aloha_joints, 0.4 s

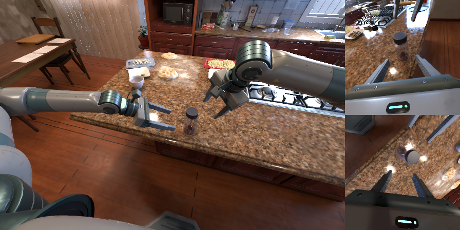R joints 90 28 -77 121 -103 91 138, 563 -28 192, 33 19 -92, 66 65 37, 74. L joints 80 68 -97 134 68 -24 -171, 516 141 118, 38 -75 -54, -89 -45 0, 95. Torso joints 756. Camera 132 23 568, 67 19 -72, 27 -96 0
[1.389, 1.192, -1.686, 2.334, 1.186, -0.418, -2.990, 0.74, 1.576, 0.481, -1.352, 2.112, -1.805, 1.581, 2.415, 0.58, 0.756]

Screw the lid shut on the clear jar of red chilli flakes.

[1.399, 1.200, -1.692, 2.336, 1.213, -0.416, -3.013, 0.74, 1.494, 0.720, -1.306, 2.364, -2.060, 1.455, 2.434, 0.58, 0.756]
